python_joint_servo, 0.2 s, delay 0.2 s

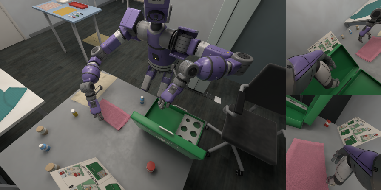R joints 78 35 -66 70 81 -48 -32, 592 -132 813, 1 1 -100, 58 82 1, 52, tips 15 13 125, 24 81 125, 6 80 125, -10 41 66. L joints 137 85 -105 134 75 -64 39, 420 264 1058, 0 0 -100, -97 25 0, 35, tips 15 -22 124, 24 -71 126, 6 -71 125, -10 -40 66. Torso joints 447. Base. Camera 824 367 1648, -52 -32 -79, -53 85 1
right.servo_j([1.363, 0.611, -1.150, 1.223, 1.420, -0.842, -0.565])
right.gripper.move(0.052)
right.move_thumb(0.015, 0.013, 0.125)
right.move_index(0.024, 0.081, 0.125)
right.move_middle(0.006, 0.080, 0.125)
right.move_ring(-0.010, 0.041, 0.066)
left.servo_j([2.395, 1.491, -1.828, 2.341, 1.310, -1.124, 0.673])
left.gripper.move(0.035)
left.move_thumb(0.015, -0.022, 0.124)
left.move_index(0.024, -0.071, 0.126)
left.move_middle(0.006, -0.071, 0.125)
left.move_ring(-0.010, -0.040, 0.066)
torso.move(0.447)
base.move(0.000, 0.000, 0.000)

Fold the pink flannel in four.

right.servo_j([1.370, 0.604, -1.159, 1.199, 1.592, -0.956, -0.898])
right.gripper.move(0.053)
right.move_index(0.023, 0.080, 0.126)
left.servo_j([2.392, 1.491, -1.831, 2.340, 1.307, -1.122, 0.673])
left.move_thumb(0.015, -0.021, 0.124)
